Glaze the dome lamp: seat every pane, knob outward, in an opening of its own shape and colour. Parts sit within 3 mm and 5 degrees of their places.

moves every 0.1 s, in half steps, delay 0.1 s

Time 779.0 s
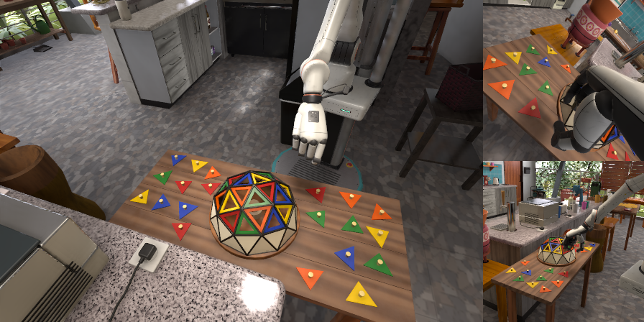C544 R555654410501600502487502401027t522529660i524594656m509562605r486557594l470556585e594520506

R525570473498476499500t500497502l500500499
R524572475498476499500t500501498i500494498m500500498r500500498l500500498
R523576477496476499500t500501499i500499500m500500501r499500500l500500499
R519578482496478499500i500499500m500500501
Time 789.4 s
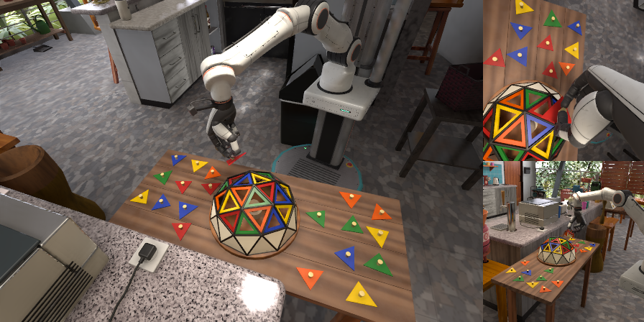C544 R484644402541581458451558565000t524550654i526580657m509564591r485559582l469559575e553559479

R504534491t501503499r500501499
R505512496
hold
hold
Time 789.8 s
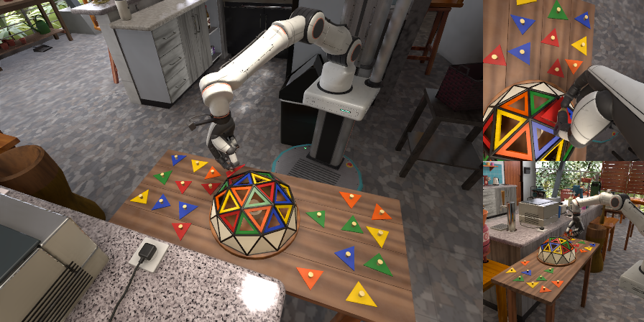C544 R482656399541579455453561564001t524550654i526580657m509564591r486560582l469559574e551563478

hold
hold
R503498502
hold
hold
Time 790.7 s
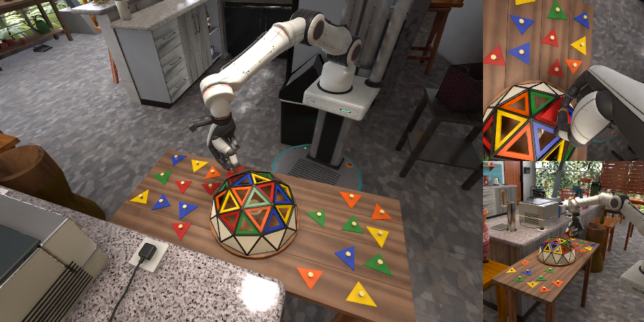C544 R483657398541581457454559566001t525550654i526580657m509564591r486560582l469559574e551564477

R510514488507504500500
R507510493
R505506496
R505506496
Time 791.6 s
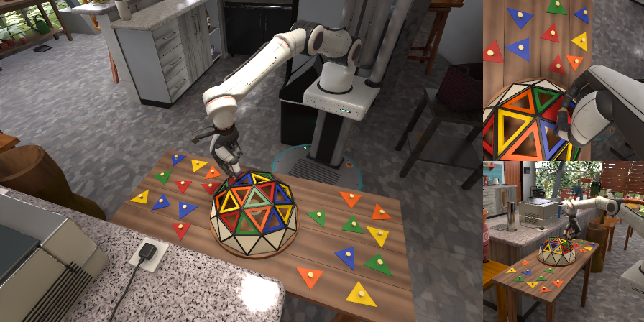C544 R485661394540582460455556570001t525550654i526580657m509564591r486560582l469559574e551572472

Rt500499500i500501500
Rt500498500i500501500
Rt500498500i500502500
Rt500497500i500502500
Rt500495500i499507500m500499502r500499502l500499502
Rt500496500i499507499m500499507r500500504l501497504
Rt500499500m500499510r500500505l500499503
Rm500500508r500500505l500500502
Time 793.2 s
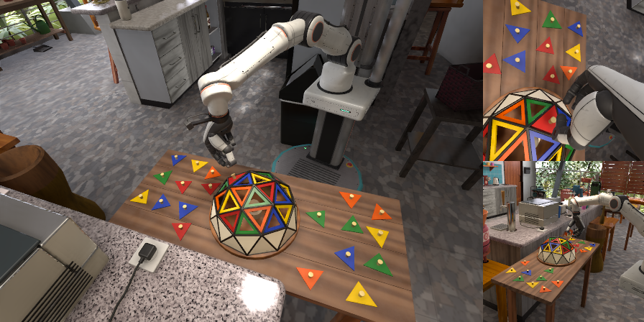C544 R477655403536585461450553568013t524542654i524591657m509562605r486559592l469557582e551564477

R463528557501484534500r500499501l501499501
R468540553502484533500
R472546551502484533500l501500501
R473550549504484534500
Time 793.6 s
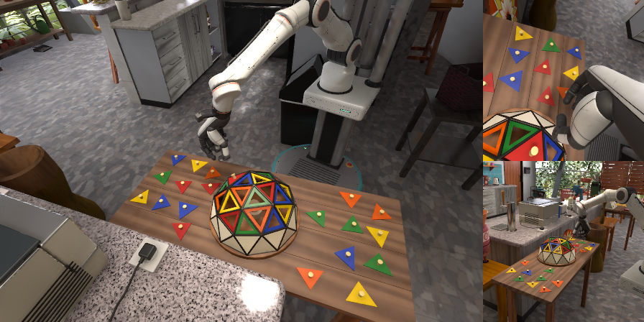C544 R468661416520591465431539561013t524542654i524591657m509562605r486557594l470556584e555551484

R475552546504486534500
R477558542504484534500
R480562537505484532500
R486562529506486528500
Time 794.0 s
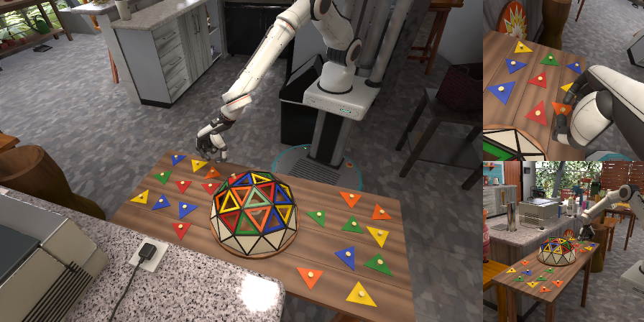C544 R461673426502595469417519552013t524542654i524592657m509562605r486557594l470556585e556548487

R491560521505488525500
R496558514504492519500
R499554509502496511500
R501532503501498506500
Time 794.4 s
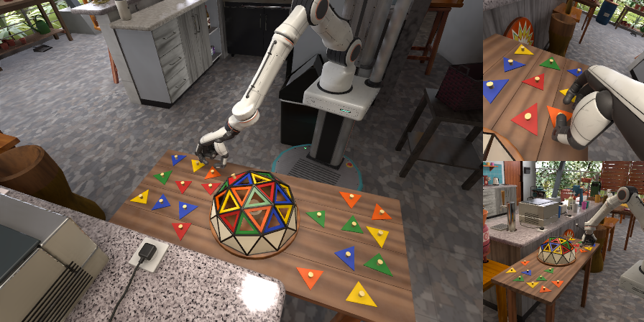C544 R458684431490595472410504544013t524542654i524592657m509562605r486557594l470556585e553552485

R502510501
hold
hold
R502510501
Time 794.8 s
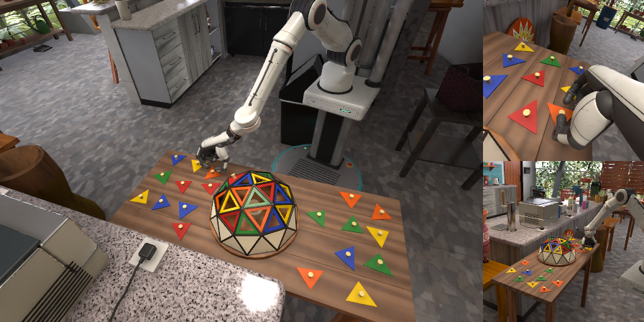C544 R457690432487595473410500543013t524542654i524592657m509562605r486557594l470556585e552554484

R502520501t500502500i500497500
R502520501t500505500i501495500
R500512500i501495500
Ri501495500
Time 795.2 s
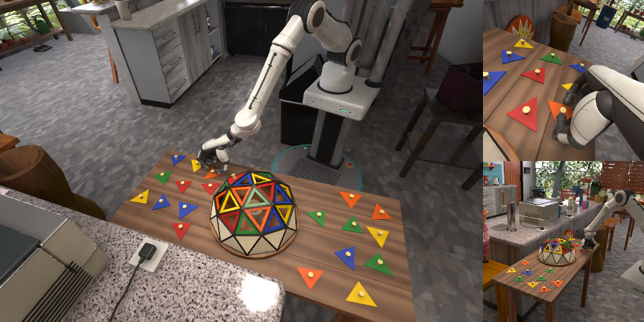C544 R457694432487595473410500543010t524544654i525589657m509562605r486557594l470556585e551557483

Rt500502500i500495500
Rt500502500i500495500
Rt500503500i500495500
Rt500503500i501495500
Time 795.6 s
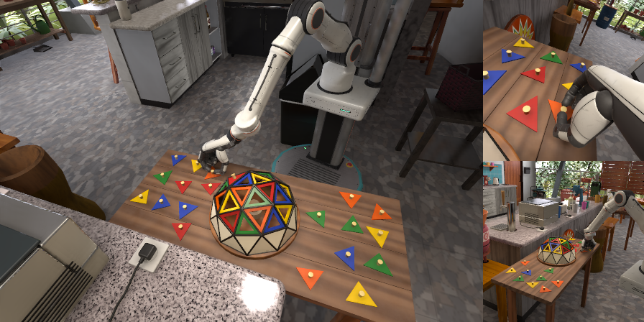C544 R457695432487595473410500543003t525548654i525583657m509562605r486557594l470556585e551557483

Rt500499500i500499499
Rt500501499i500498498m500500499r500500498l500500499
Rt500503498i500497497m500499495r500500496l501500496
Rr500500496
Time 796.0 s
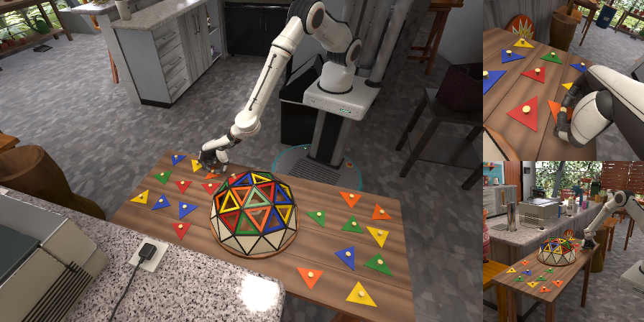C544 R457695432487595473410500543002t524548655i526581657m509562605r486557593l470556585e551557483

R502490501t501504499i501497499m500500495r500500496l501501496
R502476501m500500495r500500496l501501496
R502458497r500500496
R505442492500498500500t500503499i500496499m500500496r500501496l500501497
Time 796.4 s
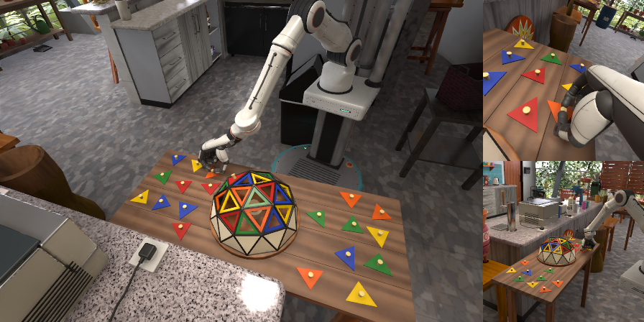C544 R457693432487595473410500543000t525550654i526581656m509562598r486557588l470557579e551556483

R509428482502492497500m500500496r500501496l500501497
R513422473504486493500
R514420461505480492500m500501497r499502498l500501498
R517428456505478489500
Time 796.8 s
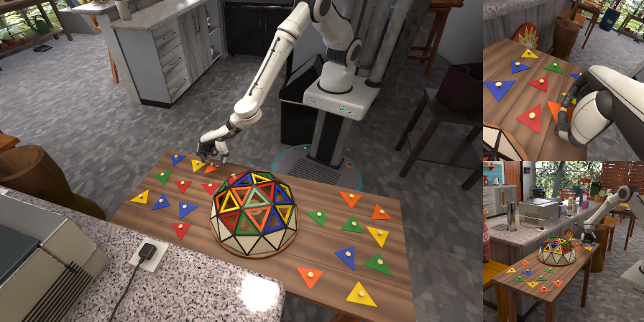C544 R459678428490596473408501538000t524550654i526580657m510562593r486558583l470558575e557548486

R518434450505478489500
R522436448505476489500
R525434440503474488500
R527436434502472487500
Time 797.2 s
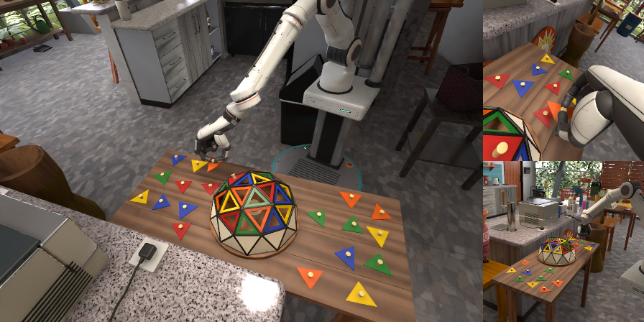C544 R464664417502597477403507522000t524550654i526580657m509563591r486559582l469559574e561543488

R528440428500472486500
R530444424500472486500
R534448422500472486500
R537454419498472484500
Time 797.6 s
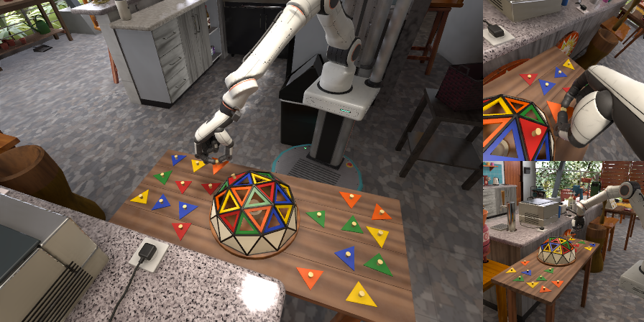C544 R470651401516597480401517502000t524550654i526580657m509563591r486559582l469559574e562544485

R538464417497472483500
R539474415495472485500
R542488418495474485500
R545504424494480487500
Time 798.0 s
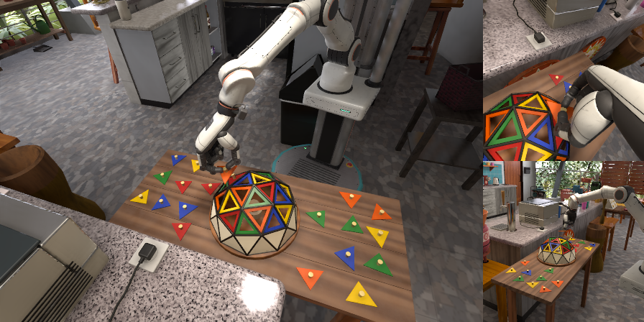C544 R479643383530594484406527481000t524550654i526580657m509563591r486559582l469559574e560552478

R540526447494488491500
R528536475496494495500
R514526493
hold
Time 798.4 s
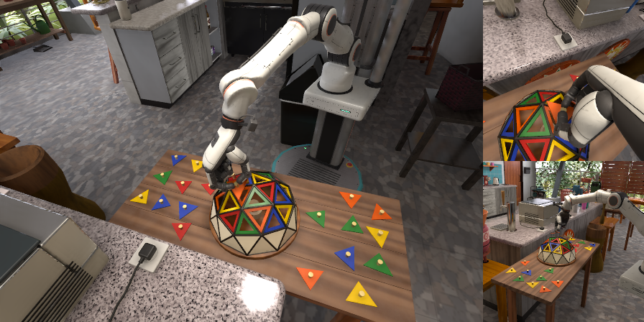C544 R488647371538591486410533470000t524550654i526580657m509563591r486559582l469559574e559560472

hold
hold
hold
hold
R498498503
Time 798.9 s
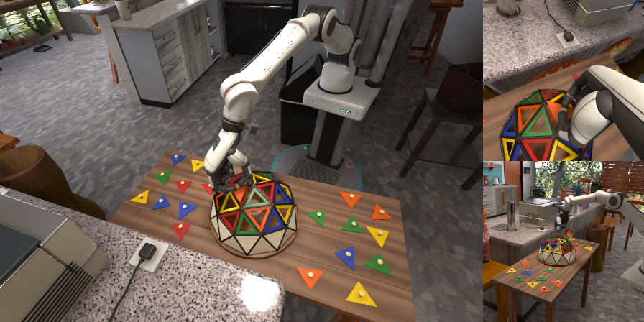C544 R488648370538591485410533470000t524550654i526580657m509563591r486559582l469559574e559561472

hold
hold
hold
R505510503501506503500
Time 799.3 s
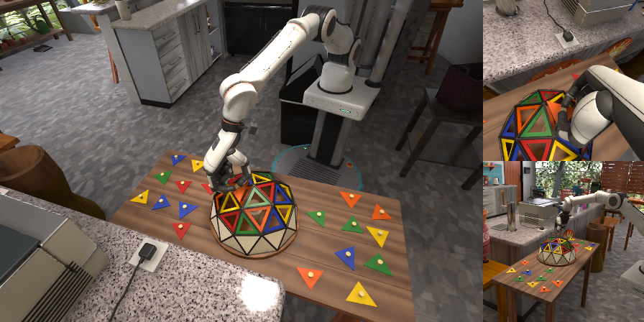C544 R488648371538591485410533470000t524550654i526580657m509563591r486559582l469559574e558561472

R508520505503510507500
R511520505503508507500
R509516504501504506500
R507512504501502503500
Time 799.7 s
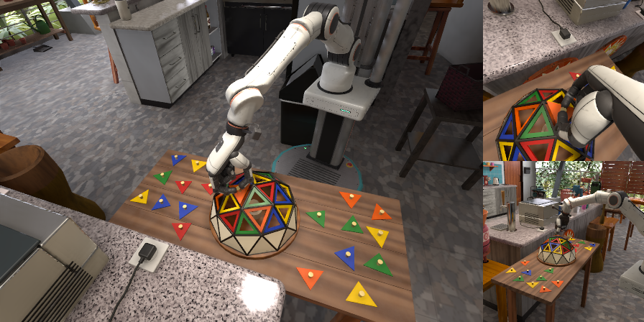C544 R489652371535593485408530475000t524550654i526580657m509563591r486559582l469559574e560559472

R505508503
R503506502
R503506502
R502504504
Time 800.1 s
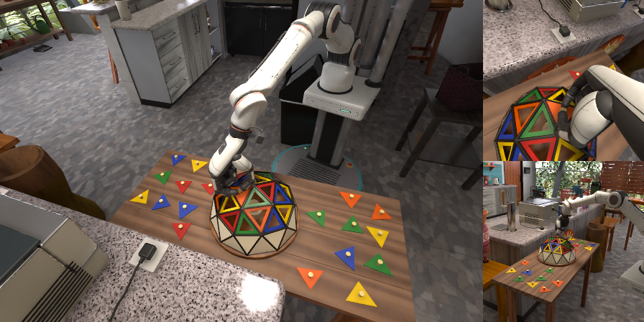C544 R490654371534593485407529476000t524550654i526580657m509563591r486559582l469559574e561558472

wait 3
Rt501502499i501498499
Rt499500500i500499500
Rt500499500i500501500
Rt500498500i500502500
Rt500498500i500503500
Rt500497500i499503500
